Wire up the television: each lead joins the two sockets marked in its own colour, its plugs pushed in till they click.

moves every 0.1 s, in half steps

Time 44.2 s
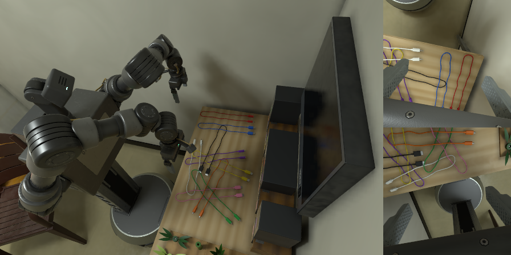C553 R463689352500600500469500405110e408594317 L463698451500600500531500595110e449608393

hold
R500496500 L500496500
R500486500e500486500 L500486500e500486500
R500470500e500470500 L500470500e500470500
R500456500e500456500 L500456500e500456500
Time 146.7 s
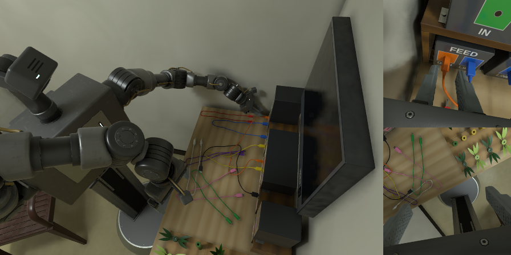C553 R469654304500600500444500417110e406559287 L569749448573564477470500405027e458690471

L502500502
L506500495 B498500501
R500500504 L509500491 B496500502
R503500506 L513500489 B494500504
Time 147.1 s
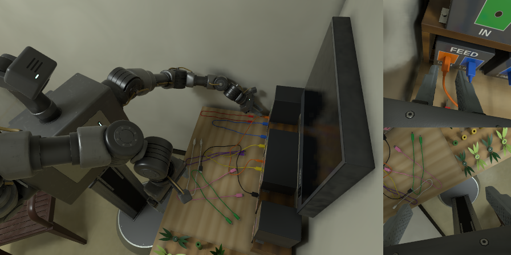C553 R468654305500600500444500417110e406559287 L569749448573564477470500404027e457690471

R503500506500498500500 L515500486500502500500 B493500506
R501498508 L518502482 B491500507
R499498512 L524500479 B490500509
R500496516 L528500477500502500500 B488500510
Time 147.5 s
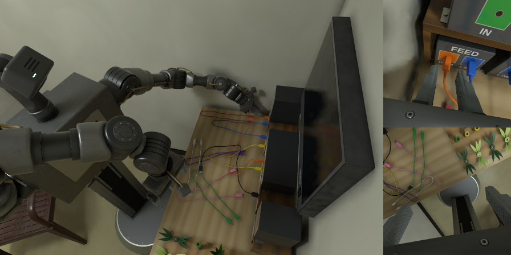C553 R467654309500600501446501416110e404559291 L569748448573564478471500404027e457690472

R499496514498498500500 L530502475 B486500511
R497498510498500500500 L491502515 B503500498
R493496509 L482502525
R502500498500502500500 L497502510
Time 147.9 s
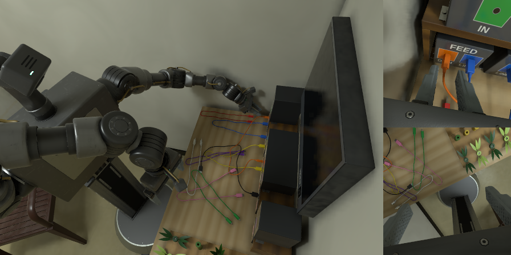C553 R465654310500600500447500415110e404559291 L568748448573565478471500404027e457690472

R510504497 L510502503
L497504508498500500500
L493500511
L497500508
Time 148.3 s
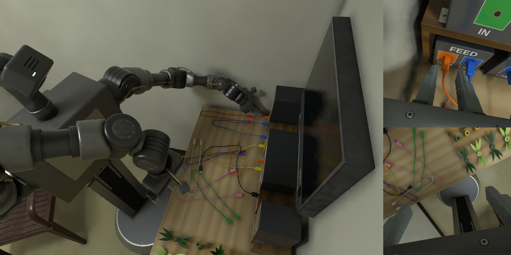C553 R466654310500600500446500416110e404559291 L569748447573564477470500405027e457690472

L497502510500498500500
R501500506 L499502510
hold
R499498506 L498500504
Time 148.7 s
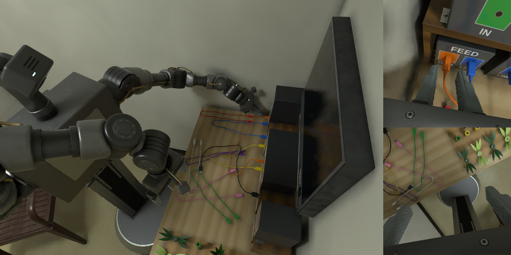C553 R466654310500600500446500416110e404560291 L569748448573564478471500404027e457690472

hold
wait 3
L498500502
hold
hold
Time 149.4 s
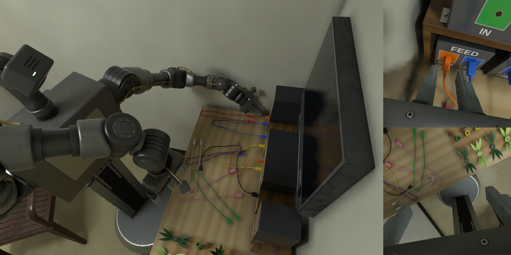C553 R466654310500600500446500416110e404559291 L569748448573564478471500404027e457690472

hold
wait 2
B499500499
B489500492
B474500480
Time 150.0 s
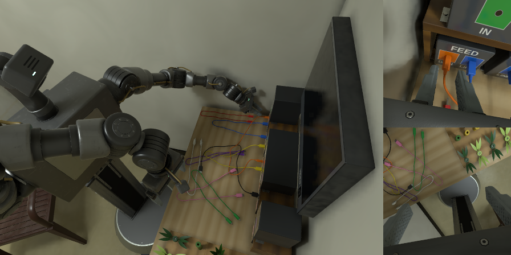C553 R466654310500600500446500416110e402559292 L568749448573565478471500404027e456690473

R490496505 L496496500 B459501467
R482492504 B451502460
L492490497 B448502459
B453502465
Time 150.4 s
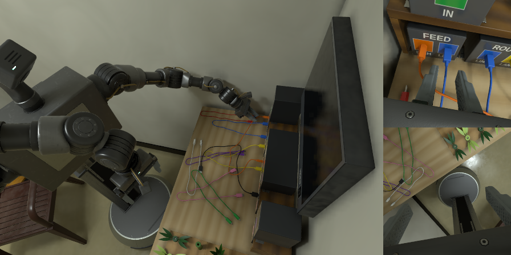C553 R445654312500600500438500421110e379559299 L561748439571564471462500408027e451690473

B466501475
L508508500 B483500488
R516506496 L509508502
L506506499
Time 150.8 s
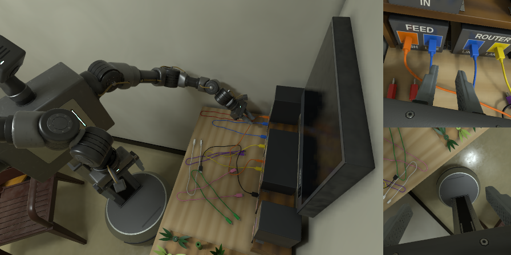C553 R432654314500600500433500425110e368559304 L555748434569564466456500410027e449690475

hold
R494498500
hold
hold
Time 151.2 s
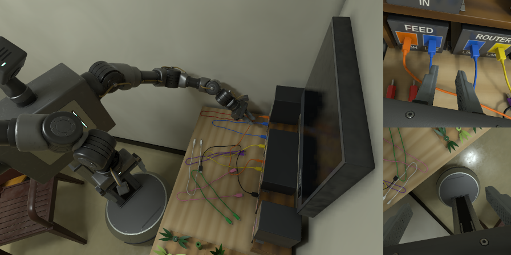C553 R432654313500600500433500425110e368559304 L555748433569564467456500410027e449690475

hold
hold
hold
hold
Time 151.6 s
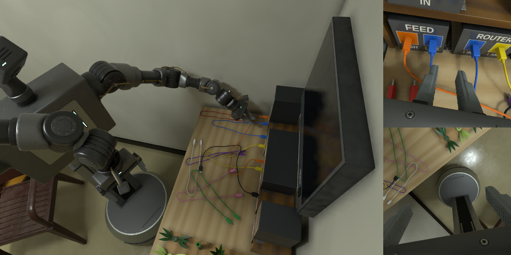C553 R433654313500600500433500425110e368559304 L555749433569565467456500410027e449690475

hold
L500500498
L501502489501500498500
L502506477505500497500
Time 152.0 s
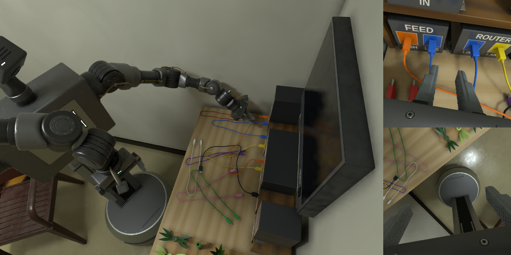C553 R432654314500600500433500425110e368559304 L555748433569564467456500410027e449690474

L503506462507498494500e503508489
L501508446510498491500e506508484
L499506430509498487500e507512480
L491506416509496485500e508516473
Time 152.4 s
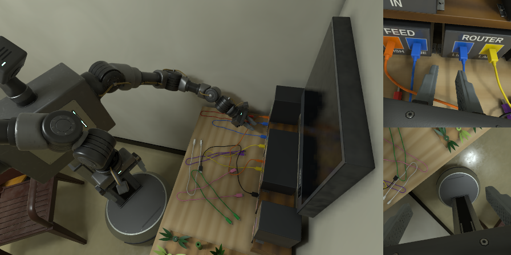C553 R432654314500600500433500425110e368559304 L556750423573562471457508410027e450692471

L484504403509494485500e509520469
L471504392507494486500e510520465
L459500385503494487500e511522460
L444496382499492488500e510520458
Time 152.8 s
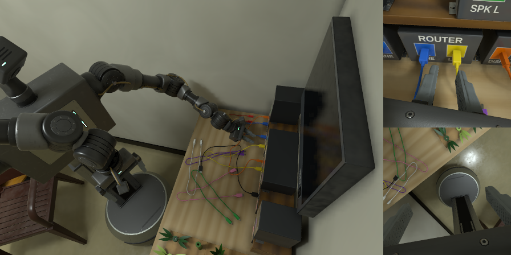C553 R433654314500600500433500425110e368559304 L552751406579557476462515409027e452696465

L430496384496490493500e512520458
L417500391493490498500e512518458
L408502404492490500500e512516458
L403504417491488504500e510514458
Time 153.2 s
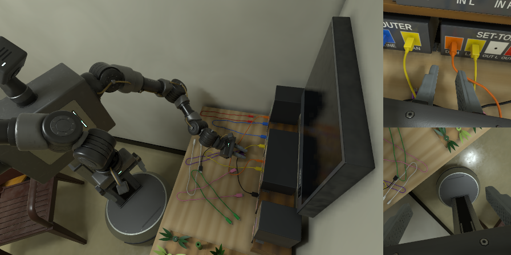C553 R432654313500600500433500425110e368559304 L536751382582553480469513406027e454700457

L398508431490488509500e509512461
L400510445491490513500e510510465
L405512458491492515500e509506469
L416514469493492514500e508506473
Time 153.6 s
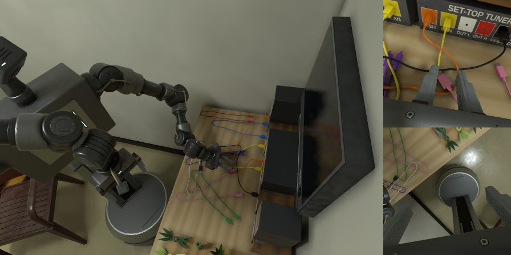C553 R432654313500600500433500425110e368559304 L516752370580558483475505403027e456702450

L429512479493494514500e507504478
L443512485497496511500e506504482
L461508491498496509500e503502487
L476506496e502500491
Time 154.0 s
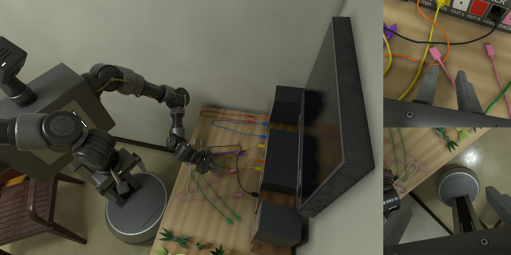C553 R432654313500600500433500425110e368559304 L505755367575563483478501402027e457702446

hold
hold
L500498500
hold
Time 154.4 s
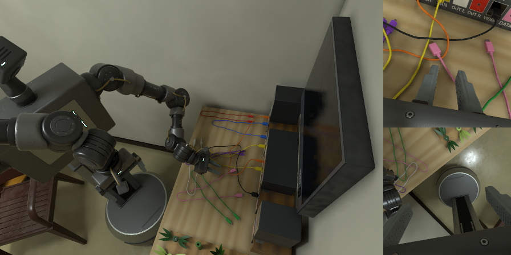C553 R432654313500600500433500425110e368559304 L504755367575564484479500402027e457702445

L500500500500500500492
L506514499
L516534496
L525544494
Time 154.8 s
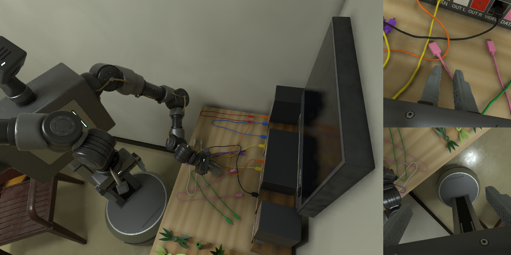C553 R432654313500600500433500425110e368559304 L504756367575564484479500402019e456703445

L531542492499500502500
L533536492
L533530492
L524520496
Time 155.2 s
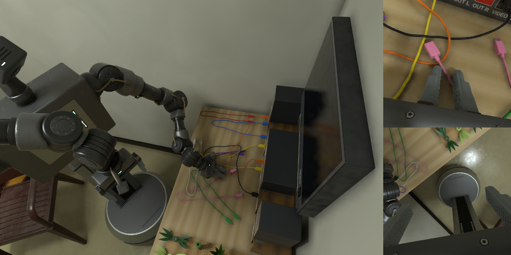C553 R433654313500600500433500425110e368559304 L511765365575565484479500402019e453706444

hold
L502502500
hold
hold
L502502500500500500481
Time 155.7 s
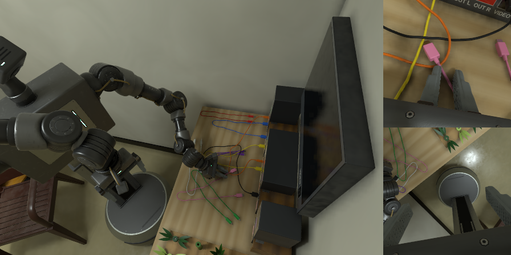C553 R432654314500600500433500425110e368559304 L512766365574565483479499402019e453706443

hold
hold
hold
hold
hold
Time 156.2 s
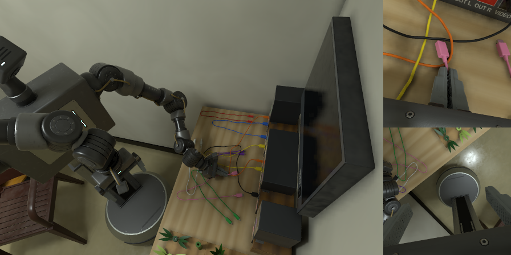C553 R432654314500600500433500425110e368559304 L512766365575565484479500402003e453706443

L488490503500502500500
L476480510500504500500
L468478514500510500500
L468486512500516500500
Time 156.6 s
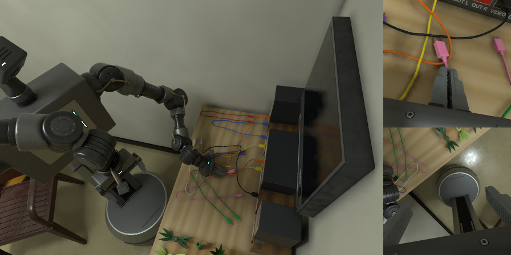C553 R433654313500600500433500425110e368559304 L508763367574565480475500403003e454704447

L469494510500520500500
L471498509500522500500
L468502510500522500500
L466504513500520500500
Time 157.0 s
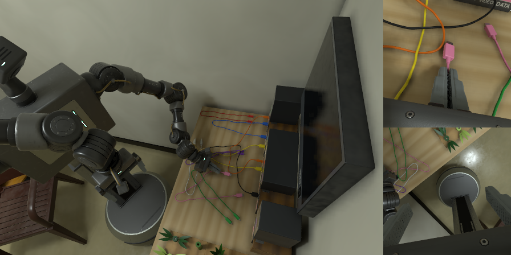C553 R433654313500600500433500425110e368559304 L502763369570565470461500408003e454701454

L463512516500514500500
L463518517
L474514513
hold
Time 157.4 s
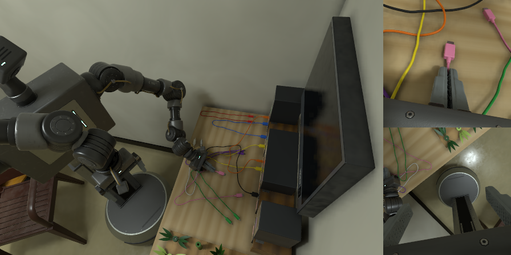C553 R432654314500600500433500425110e368559304 L496765372569565467457500410003e452700458

hold
L500500500
hold
L500500500500500500524
hold
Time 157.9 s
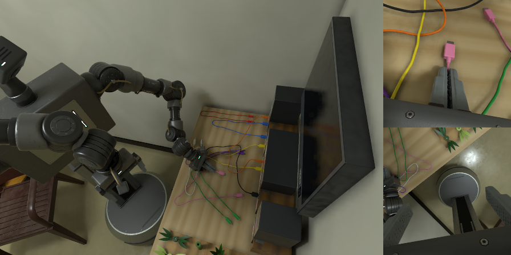C553 R433654313500600500433500425110e368559304 L496766372569565467457500410003e452700458

hold
hold
hold
hold
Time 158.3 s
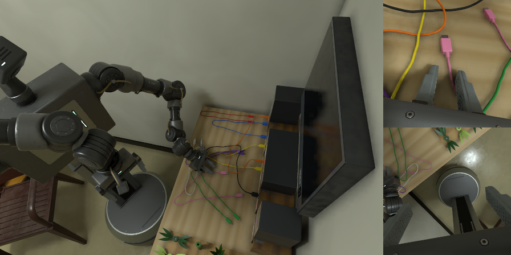C553 R432654313500600500433500425110e368559304 L496766372569565467457500410027e452700458

L496496501
L487484505500498500500
L476470510500494500500
L485462506500484500500
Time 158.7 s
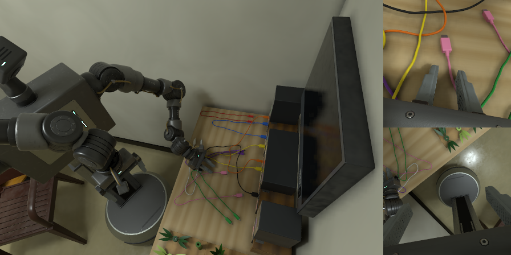C553 R433654313500600500433500425110e368559304 L494763373569565468459500409027e451700459

L501464496500474500500
L512472489500472498500
L512480489500478500500
L507490494502486500500
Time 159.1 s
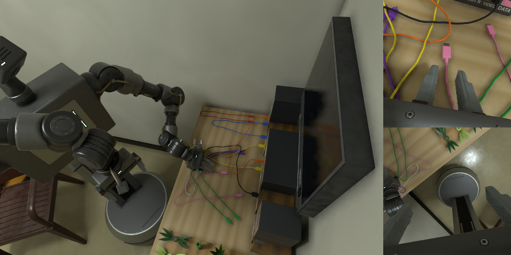C553 R432654313500600500433500425110e368559304 L495757371573565479473499404027e450705451

hold
L500500500
hold
hold
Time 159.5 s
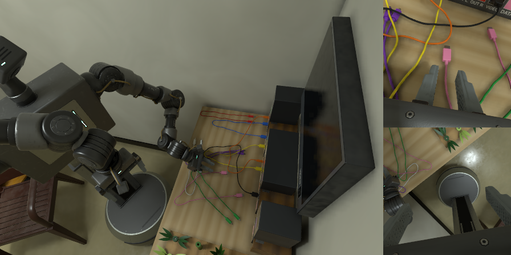C553 R432654314500600500433500425110e368559304 L495756371574565482476500403027e450706449

L513506495500494500500
L527514491500488500500
L540522488500484500500
L545526489500484500500
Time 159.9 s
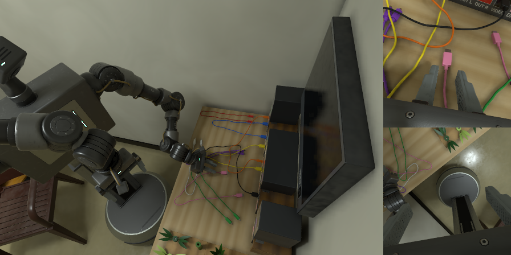C553 R432654313500600500433500425110e368559304 L500759370575565487482500402027e449708445

L543526491
L537526493
L530526497500498500500
L524524498
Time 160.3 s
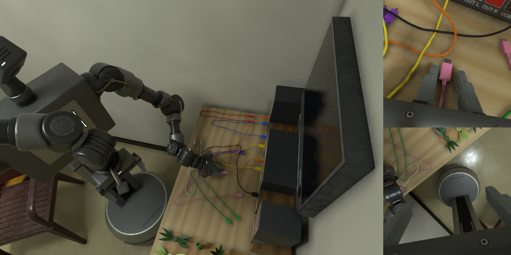C553 R433654313500600500433500425110e368559304 L508764368576565490487500401027e448710442

L516514498
hold
hold
hold
hold
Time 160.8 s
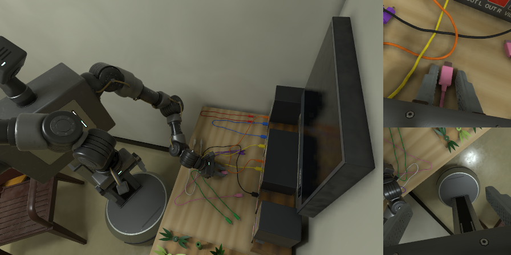C553 R432654313500600500433500425110e368559304 L510766368576565491487500401027e448710441

hold
L500500500500500500473
hold
hold
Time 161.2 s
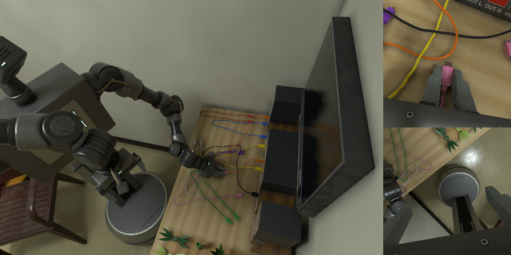C553 R432654313500600500433500425110e368559304 L510766368576565490487500401016e448710441

hold
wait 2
L494476500
L489454497500502500500e512490507
L496438476498504500500
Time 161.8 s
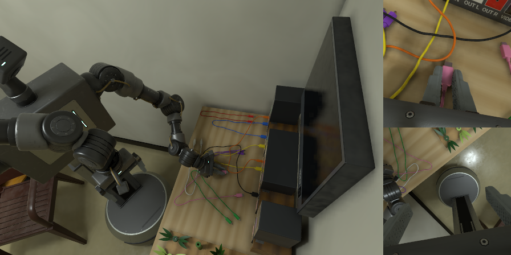C553 R433654313500600500433500425110e368559304 L509762368576565490487500401016e449709442

L510442450500506500500
L530456420500510500500
L542476403500512500500
L548490397500512500500
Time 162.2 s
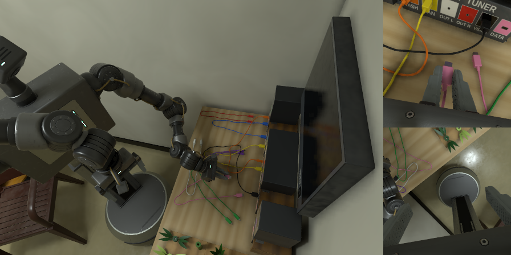C553 R432654314500600500433500425110e368559304 L513753355575565486481500402016e452709434

L550492397500512500500e497514414
L549492399500512500500e498508410
L547494402498512500500e500500409
L552502413498512500500e505492414
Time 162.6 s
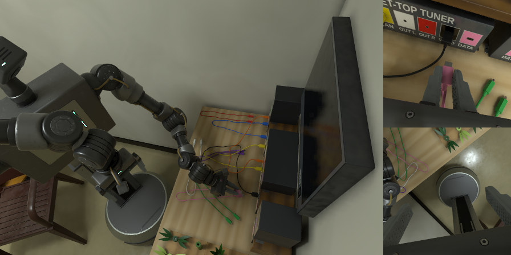C553 R432654314500600500433500425110e368559304 L522752338574565481475500403016e452710416

L557512430
L554520453500506500500
L545522474
L527516491
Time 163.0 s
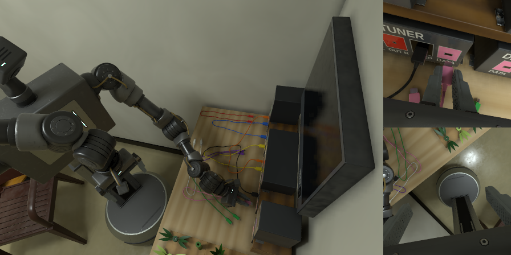C553 R433654313500600500433500425110e368559304 L533755325573565477470500405016e454707403

hold
L502500500
L500500500
hold
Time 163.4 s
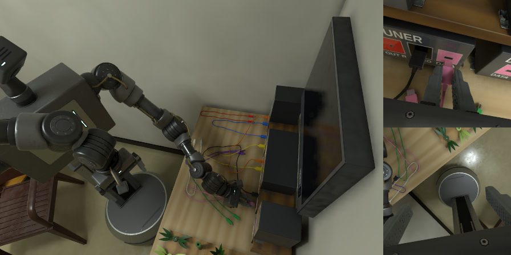C553 R432654314500600500433500425110e368559304 L535756324573565477470500405016e455707402

hold
L508500498
L516498496
L519498495
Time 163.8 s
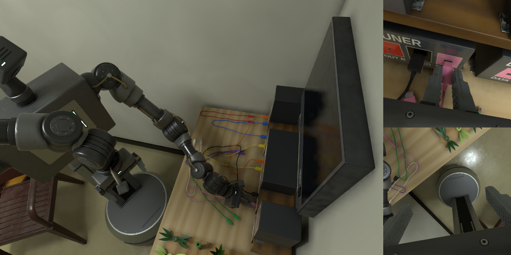C553 R432654314500600500433500425110e368559304 L537756324573565477470500405016e455706401

L517500496
L513500495
hold
hold
